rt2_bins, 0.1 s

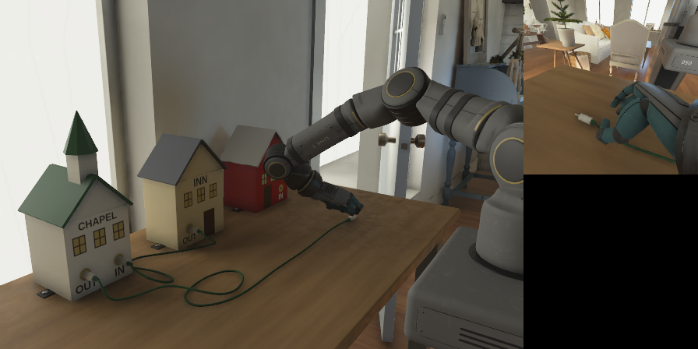R 449 -220 798, 0 -65 -76, -100 0 0, 15, tips 14 20 90, 14 59 92, 5 36 62. Base. Camera 16 754 1181, 55 -79 -27, -82 -57 0

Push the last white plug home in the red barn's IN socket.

0 128 128 128 128 128 128 206 128 128 128 128 128 128 128 128 128 128 128 128
